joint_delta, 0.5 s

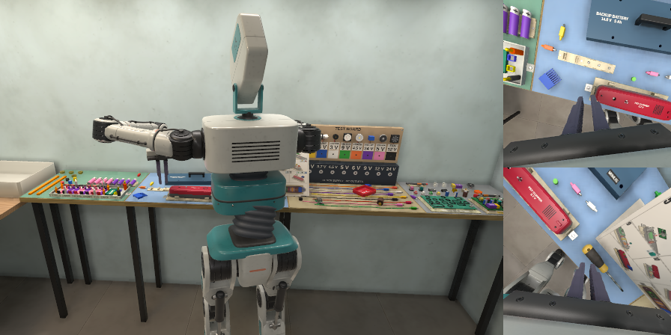R joints 81 18 -87 117 -98 94 -107, 325 -21 99, 0 0 -100, 43 -90 0, 12. L joints 103 64 -112 108 93 -79 49, 428 332 93, -1 0 -100, 13 -99 0, 18. Torso joints 381. Base. Camera -1049 264 712, 91 -23 -35, -24 -97 2

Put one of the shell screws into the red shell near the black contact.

R500500501500501500500500 L429359528270527532482500 B500500500
